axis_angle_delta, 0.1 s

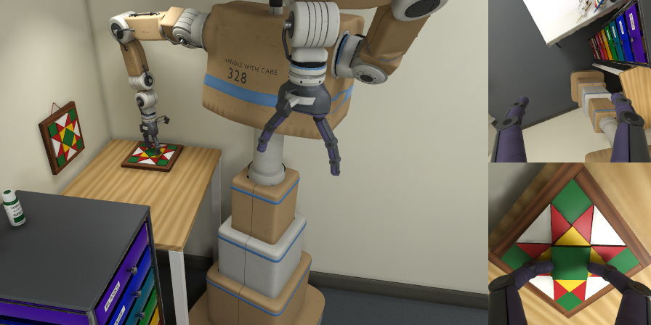R -10 -541 30, 0 0 -100, 40 92 0, 48, tips 0 -31 131, 0 33 132. L 409 257 480, 0 0 -100, 0 -100 0, 126, tips 0 75 146, 0 -74 147. Base. Camera 983 475 840, -74 -42 -53, -51 86 3

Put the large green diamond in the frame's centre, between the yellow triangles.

right position: 0.0 0.0 0.1; rotation: -0.51 -0.72 -0.47 0.1; gripper: 4.5; thumb: 0.0 -0.1 0.0; index: 0.0 -0.1 0.0
left position: 0.0 0.0 0.0; rotation: 0.74 0.67 -0.09 0.1
base: 0.0 0.0 0.0
